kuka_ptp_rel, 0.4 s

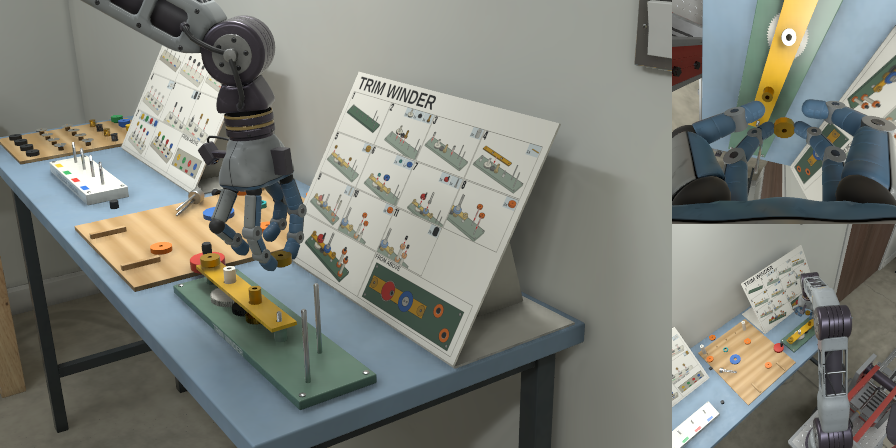R joints 129 30 90 -2 56 -61, -77 -474 921, -7 -4 -100, 40 -92 1, 36, tips 18 -26 131, 18 26 130, -18 19 149, -18 -19 149. Torso joints 300. Base. Camera -1006 -37 1335, 81 -47 -35, -51 -86 -4

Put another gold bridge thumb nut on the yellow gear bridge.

PTP_REL {A1 4.65, A2 2.25, A3 -1.87, A4 0.19, A5 -0.36, A6 -2.04}
GRIP(35.2)
